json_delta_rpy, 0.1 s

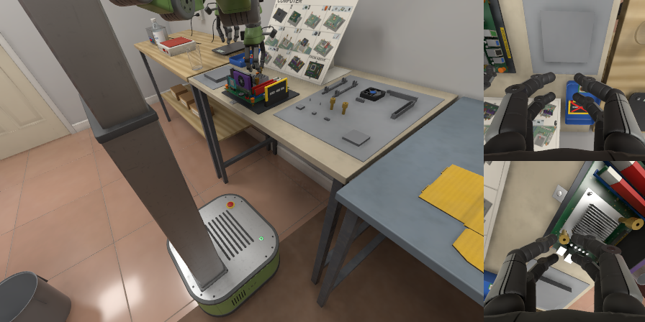R 442 190 872, -1 0 -100, -85 -52 0, 20, tips 19 -18 146, 18 18 147, -18 19 146, -18 -18 146. L 460 398 952, 0 0 -100, 4 100 0, 28, tips 18 22 146, 18 -22 147, -18 -23 147, -18 22 146. Base. Camera -132 -549 1193, 37 65 -66, 80 -59 -13

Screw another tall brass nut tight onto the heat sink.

{"right": {"position": {"x": -2.0, "y": -3.0, "z": 0.7}, "rotation": {"roll": -0.3, "pitch": -0.1, "yaw": 12.6}}}
